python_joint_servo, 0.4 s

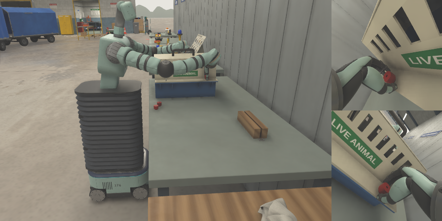R joints 73 46 -38 62 137 -91 -35, 625 -154 146, 2 24 -97, 10 97 24, 31, tips 12 18 104, 18 61 105, 3 62 105. L joints 59 57 -34 98 81 -66 29, 627 185 144, 19 -12 -97, -81 54 -23, 32, tips 13 -17 104, 19 -62 105, 3 -61 106. Torso joints 183. Base. Camera 284 -1614 507, 5 93 -37, 100 -6 -2
right.servo_j([1.277, 0.806, -0.669, 1.089, 2.393, -1.582, -0.617])
right.gripper.move(0.031)
right.move_thumb(0.012, 0.018, 0.104)
right.move_index(0.018, 0.061, 0.105)
right.move_middle(0.003, 0.062, 0.105)
left.servo_j([1.034, 0.987, -0.591, 1.707, 1.413, -1.150, 0.514])
left.gripper.move(0.032)
left.move_thumb(0.013, -0.017, 0.104)
left.move_index(0.019, -0.062, 0.105)
left.move_middle(0.003, -0.061, 0.106)
torso.move(0.183)
base.move(0.000, 0.000, 0.000)

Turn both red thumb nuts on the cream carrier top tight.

right.servo_j([1.420, 0.669, -0.690, 0.736, 2.614, -1.978, -0.790])
right.move_thumb(0.012, 0.017, 0.104)
right.move_index(0.018, 0.062, 0.105)
left.servo_j([1.047, 0.964, -0.630, 1.818, 1.127, -1.320, 1.040])
left.gripper.move(0.031)
left.move_thumb(0.012, -0.017, 0.104)
left.move_index(0.018, -0.061, 0.105)
